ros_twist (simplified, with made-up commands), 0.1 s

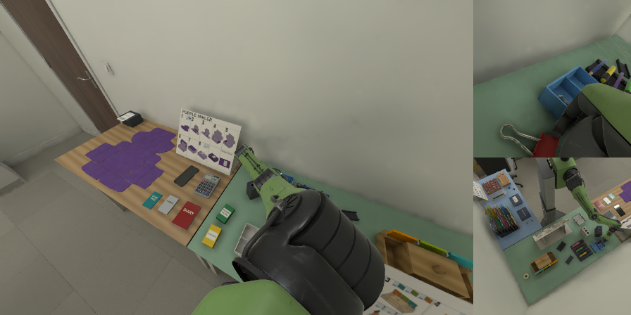R 378 -580 15, 4 -5 -100, -84 -54 -1, 18, tips 17 23 124, 16 69 125, 7 45 63, -10 43 56. Base. Head -49 46. Camera 103 -61 757, 46 -52 -72, -75 -66 0

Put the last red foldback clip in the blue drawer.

twist: {linear: {x: 0.000, y: 0.000, z: 0.000}, angular: {x: 0.00, y: 0.00, z: 0.00}}
gripper: {position: 0.017}
thumb: {thumb_x: -0.004, thumb_y: -0.071, thumb_z: 0.010}
index: {index_x: 0.000, index_y: 0.066, index_z: 0.010}
middle: {middle_x: 0.000, middle_y: 0.000, middle_z: 0.000}
ring: {ring_x: 0.000, ring_y: 0.000, ring_z: 0.000}
cmd_vel: {linear: {x: 0.000, y: 0.000}, angular: {z: 0.00}}
head: {pan: 0.00, tilt: 0.00}
